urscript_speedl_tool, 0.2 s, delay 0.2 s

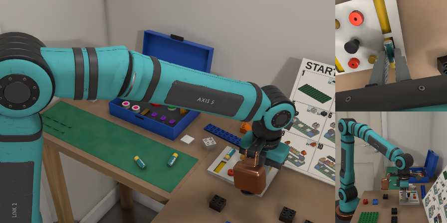R 236 765 744, 0 100 0, 83 0 -56, 13. Camera 1582, 0 59 80, 100 0 0

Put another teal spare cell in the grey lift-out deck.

speedl(in_tool([0.000, -0.001, 0.028, 0.00, 0.00, 0.00]), a=5)
rq_move(235)
